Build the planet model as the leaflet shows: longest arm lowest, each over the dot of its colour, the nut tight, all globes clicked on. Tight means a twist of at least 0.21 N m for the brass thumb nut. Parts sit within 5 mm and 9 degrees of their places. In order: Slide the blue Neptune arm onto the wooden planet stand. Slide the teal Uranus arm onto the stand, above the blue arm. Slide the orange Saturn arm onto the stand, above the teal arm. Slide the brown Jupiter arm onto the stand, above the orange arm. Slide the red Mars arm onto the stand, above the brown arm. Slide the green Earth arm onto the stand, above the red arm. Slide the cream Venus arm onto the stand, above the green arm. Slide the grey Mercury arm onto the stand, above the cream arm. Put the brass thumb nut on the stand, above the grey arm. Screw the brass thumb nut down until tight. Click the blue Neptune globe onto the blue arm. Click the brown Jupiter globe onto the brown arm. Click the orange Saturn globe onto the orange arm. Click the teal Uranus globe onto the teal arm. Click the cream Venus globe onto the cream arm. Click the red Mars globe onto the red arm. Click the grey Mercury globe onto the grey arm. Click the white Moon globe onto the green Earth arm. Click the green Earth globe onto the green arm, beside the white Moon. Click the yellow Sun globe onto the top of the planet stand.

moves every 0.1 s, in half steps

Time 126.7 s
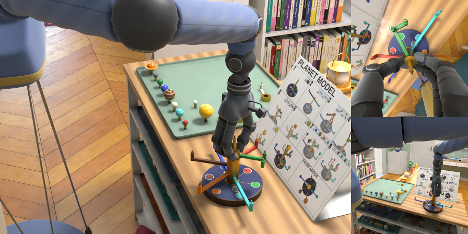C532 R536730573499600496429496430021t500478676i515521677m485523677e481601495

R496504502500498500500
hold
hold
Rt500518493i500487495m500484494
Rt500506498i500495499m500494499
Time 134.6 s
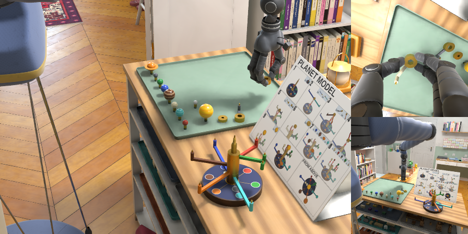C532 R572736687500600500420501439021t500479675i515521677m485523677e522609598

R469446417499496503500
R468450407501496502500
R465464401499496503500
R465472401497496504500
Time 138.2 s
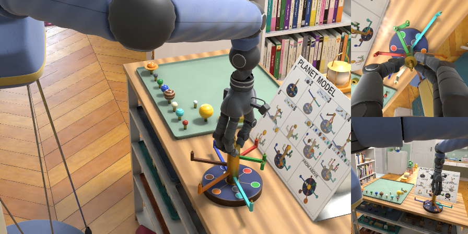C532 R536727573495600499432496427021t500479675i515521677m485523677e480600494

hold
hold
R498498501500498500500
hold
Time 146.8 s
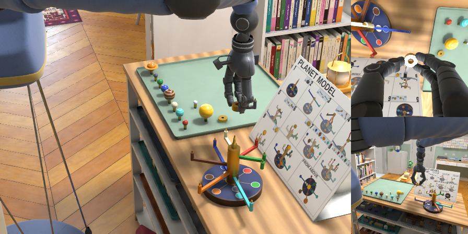C532 R542720617499600501476499597021t500478676i515523678m485519678e502597523

R487480442500558500500e466488448
R487480442499558503500e465500446
R488482439499558503500e462506445
R489482441500558500500e460508446
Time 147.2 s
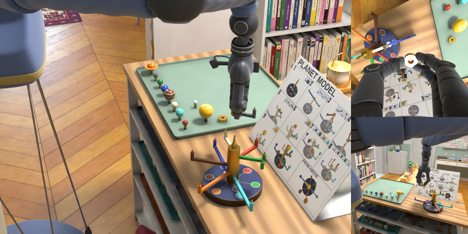C532 R539717604499600502520498598021t500478676i515523678m485519678e494596511

R487480442500558500500e458508445
R487480442500558500500e459512449
R487482442500558500500e458508451
R487482442500558500500e457482458
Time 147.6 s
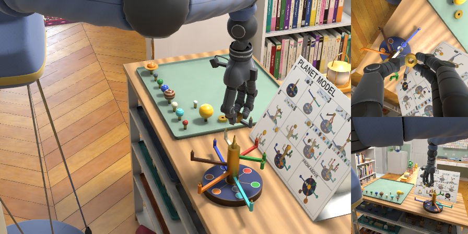C532 R538713591500600503560498580021t500478676i515523678m485519678e485597500

R485480438500556500500e451480455
R486476435500554500500e450500453
R486480435498542501500e453510454
R489484450498522501500i500480492e463506465
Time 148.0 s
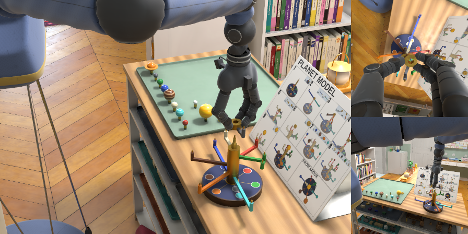C532 R535710577501600503586498551021t500478676i515523678m485519678e474595490

R491488469498508501500
hold
R498496501
R499496503500500500500
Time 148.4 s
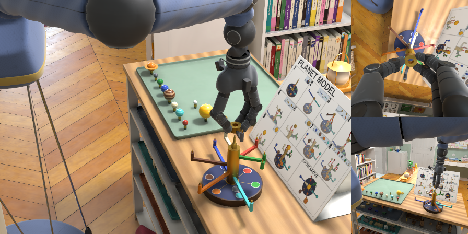C532 R535709572500600502588498548021t500478676i515523678m485519677e471595487

hold
R496502502
R496516502499500498500
R496532502499502498500
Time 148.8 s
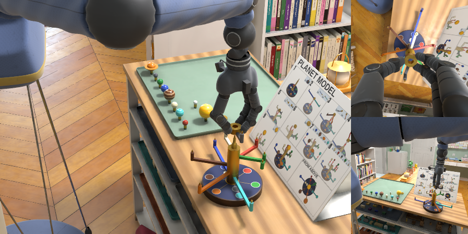C532 R534710572501600503588498548021t500478676i515523678m485519677e471596487

R498544501
R498542501
R496534502
R496522502499498498500e503506501
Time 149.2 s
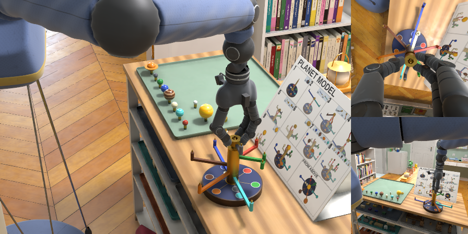C532 R535720572501600502588498547021t500478676i515523678m485519677e473600488

R496514502499494498500
R498508501500494500500
hold
hold
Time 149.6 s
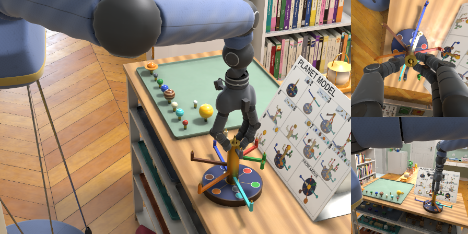C532 R535723572501600502587498550021t500478676i515523678m485519677e474600488

hold
Rt500515494i500484494m500491497
Rt500505498i500494498m500497499
Rt500499500i500501500m500501500
Rt500498500i500502500m500502500
Rt500497500i500503500m500503500
Rt500496500i500504500m500504500
Rt500492500i500507500m500509500
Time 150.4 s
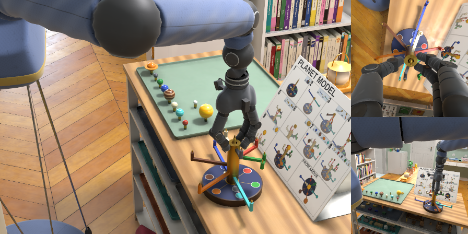C532 R535723572501600502587498550030t500473676i515528678m485524678e474600488

Rt500494500i500504500
hold
hold
hold
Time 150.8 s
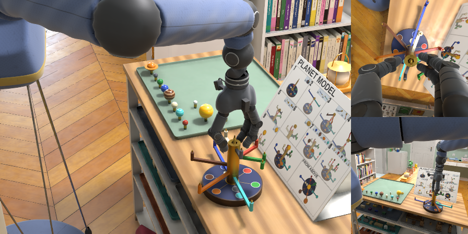C532 R535723572501600502587498550040t500468677i515531678m485530678e474600488

R496484502
R497468504
R498452514500498500500
R497446530500494500500
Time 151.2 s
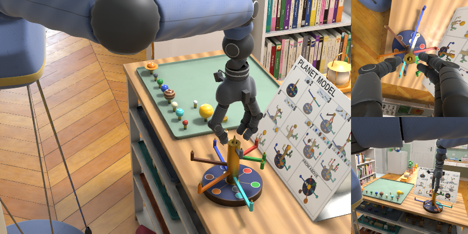C532 R534716574501600503586498551040t500468677i515531678m485531678e473599488

R499462563499480498500e532476533
R499482594500464500500e558478560
R498498610498452501500e568480571
R499506612498448501500
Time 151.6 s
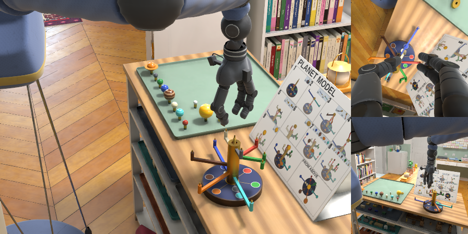C532 R534713594501600502568498573040t500468677i515531678m485531678e484593500

R497512608500446500500
R498512606502446499500e559498576
R497512604502446499500e557496581
R497512608500444500500e557494590
